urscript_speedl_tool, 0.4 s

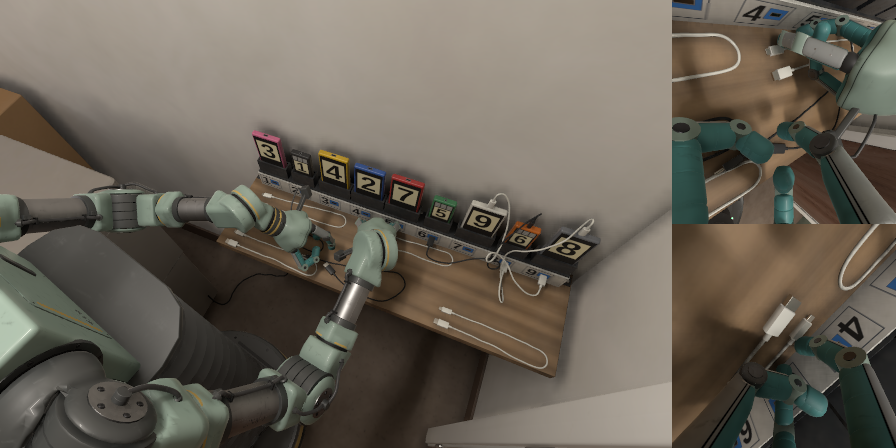R 58 894 459, 8 81 59, 11 -59 80, 31, tips 0 29 102, 18 10 147, -18 10 147. L -58 851 403, 68 73 -1, 73 -68 -2, 10, tips 0 0 146, 16 -10 108, -17 -10 109. Base. Camera 1705, -4 88 48, 100 5 0

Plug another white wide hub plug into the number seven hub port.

speedl(in_tool([0.002, -0.035, -0.021, -0.01, 0.32, -0.43]), a=5) # right
rq_move(200) # right
set_thumb([0.000, 0.000, 0.000]) # right
set_index([0.002, -0.003, -0.004]) # right
set_middle([0.000, 0.000, 0.000]) # right
speedl(in_tool([0.000, 0.000, 0.000, 0.00, 0.00, 0.00]), a=5) # left
rq_move(237) # left
set_thumb([0.000, 0.000, 0.000]) # left
set_index([0.000, 0.000, 0.000]) # left
set_middle([0.000, 0.000, 0.000]) # left
set_base([0.000, 0.000, 0.000])
